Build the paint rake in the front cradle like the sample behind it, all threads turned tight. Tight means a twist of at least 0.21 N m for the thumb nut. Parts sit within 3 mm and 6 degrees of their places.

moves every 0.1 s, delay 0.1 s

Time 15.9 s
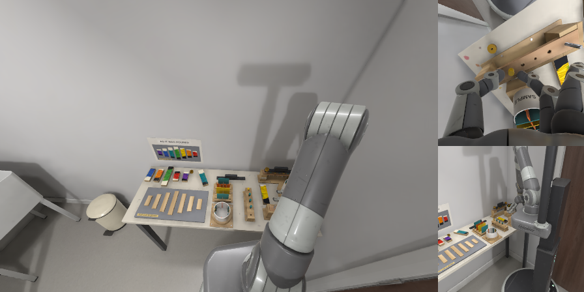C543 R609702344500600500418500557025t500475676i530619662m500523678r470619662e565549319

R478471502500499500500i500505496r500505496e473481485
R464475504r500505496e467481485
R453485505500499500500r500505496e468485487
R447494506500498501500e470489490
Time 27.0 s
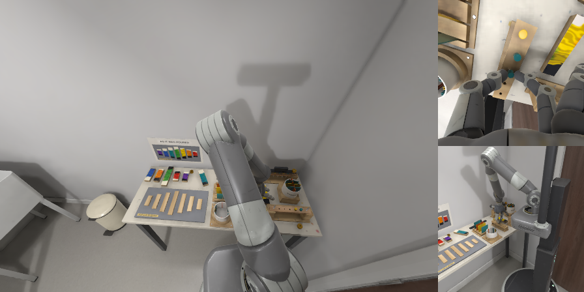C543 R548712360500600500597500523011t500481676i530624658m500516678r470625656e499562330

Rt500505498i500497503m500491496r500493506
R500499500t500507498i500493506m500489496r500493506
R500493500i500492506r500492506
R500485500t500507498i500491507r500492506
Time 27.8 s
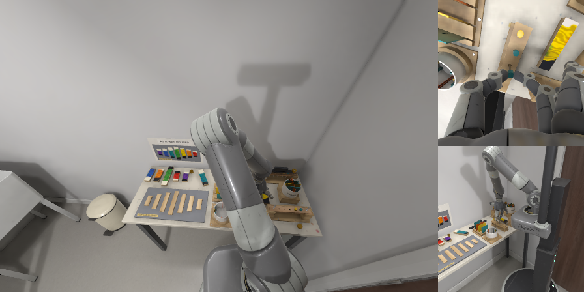C543 R549702360500600501598500522009t500482675i530610669m500514677r470611668e497556323

R525467491499517500500i500499500r500492505
R539478487499525500500r500492505
R546487486499531500500
R548491485499535500500
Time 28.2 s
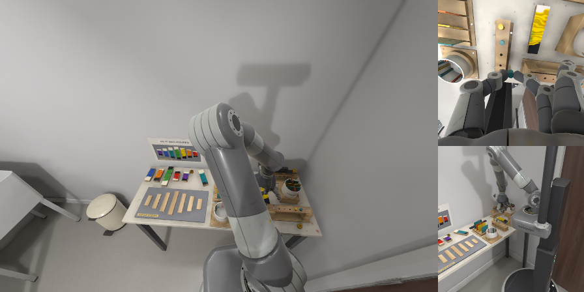C543 R561686356500600500600500490009t500482675i530603674m500514677r470600674e501551318

R547493484500536500500
R547493484500536499500
R547494484499535499500
R546496484500533500500e519519527
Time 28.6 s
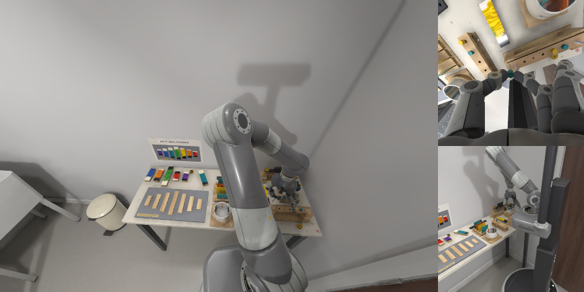C543 R580683350500600500583500445009t500482675i530602674m500514677r470598676e505554325

R544501485500528500500e523519527
R539507487500522499500e526518524
R525512492500514499500
R511514497500507499500
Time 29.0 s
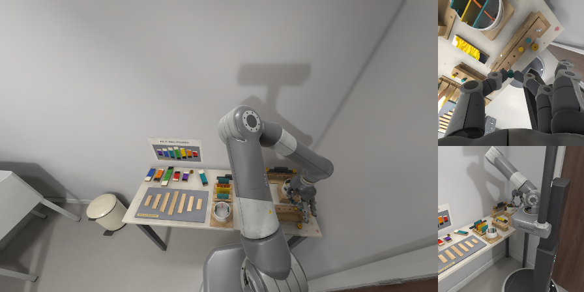C543 R599684344500600500551500414009t500482675i530602674m500514677r470598676e516563337

R502509499
hold
R500500500500500500500
R500500500
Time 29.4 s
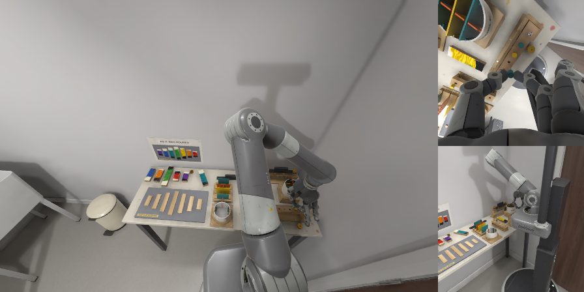C543 R602688343500600500546500411009t500482675i530602674m500514677r470598676e519566340

hold
R499505501
R498510501
R499512501
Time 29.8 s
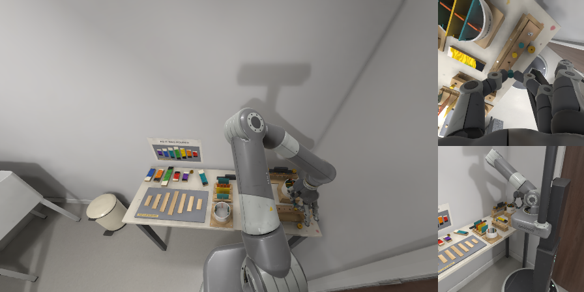C543 R602689343500600500546500411009t500482675i530602674m500514677r470598676e519566341

R500511500
R500507500
hold
hold
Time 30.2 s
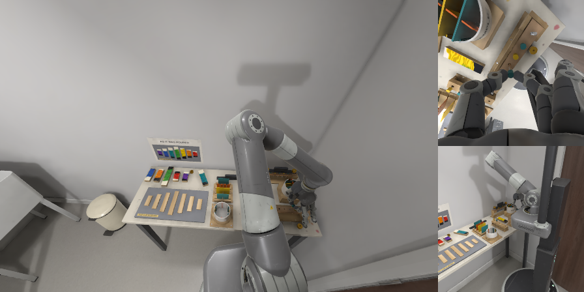C543 R602694343500600500546500411009t500482675i530602674m500514677r470598676e520569343

hold
R500506500
R499512501
R499517502
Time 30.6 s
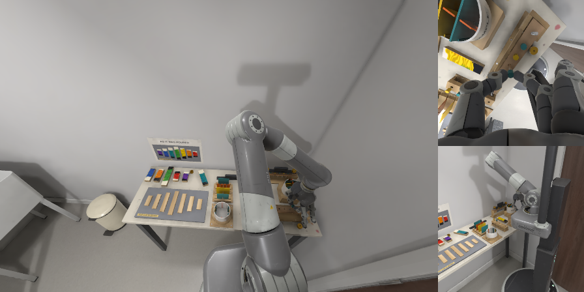C543 R602695343500600500546500411009t500482675i530602674m500514677r470598676e520570343

R499520501
R500517501
R500511501
R499505500
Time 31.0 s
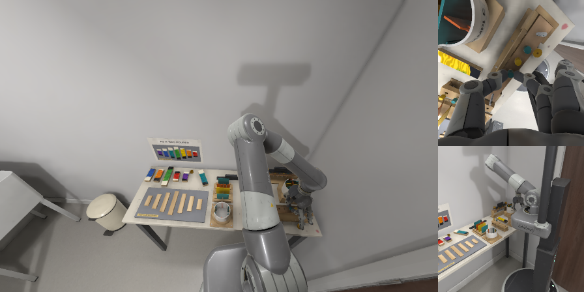C543 R601703344500600500546500411009t500482675i530602674m500514677r470598676e522575347

hold
R500500500
hold
Rt500505498i500505497m500493498
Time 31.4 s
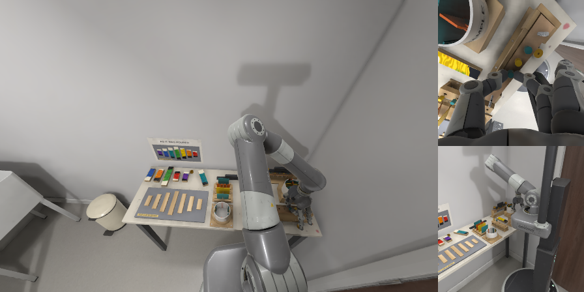C543 R601704344500600500546500411009t500482675i530602674m500514677r470598676e523575347

Rt500502499i500502499m500497499
Rt500499500i500501500m500501500
Rt500498500i500499500m500502500
Rt500496500m500503500
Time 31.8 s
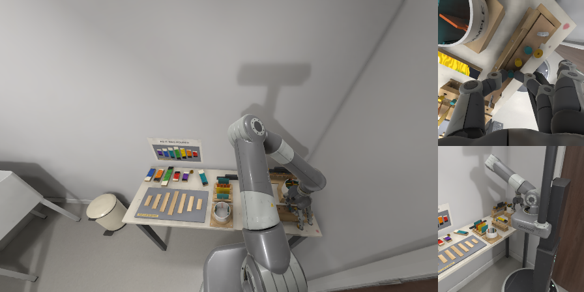C543 R601704344500600500546500411011t500481676i530602674m500516678r470598676e523575347

Rt500495500m500504500
Rt500495500i500512493m500506500r500513492
Rt500496500i500516489r500520487
Ri500513491r500520487
